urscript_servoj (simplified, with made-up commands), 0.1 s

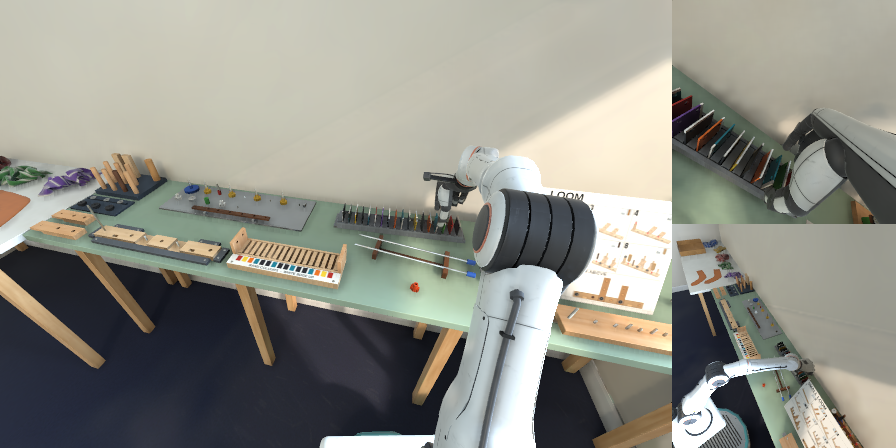R joints 20 30 78 -1 40 -24, 778 -214 86, 1 0 -100, 98 -21 1, 51, tips 21 17 177, 21 116 178, 9 62 105, -14 57 94, -30 55 84. Torso joints 364. Camera 28 155 643, 78 -1 -62, -1 -100 0
servoj([0.3449, 0.5310, 1.3636, -0.0246, 0.6932, -0.4114])
rq_move(160)
set_thumb([0.021, 0.017, 0.177])
set_index([0.021, 0.116, 0.178])
set_middle([0.009, 0.062, 0.105])
set_ring([-0.014, 0.057, 0.094])
set_little([-0.030, 0.055, 0.084])
set_torso([0.364])

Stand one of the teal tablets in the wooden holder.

servoj([0.3450, 0.5370, 1.3798, -0.0121, 0.6665, -0.4102])
set_middle([0.009, 0.062, 0.106])
set_ring([-0.014, 0.057, 0.093])
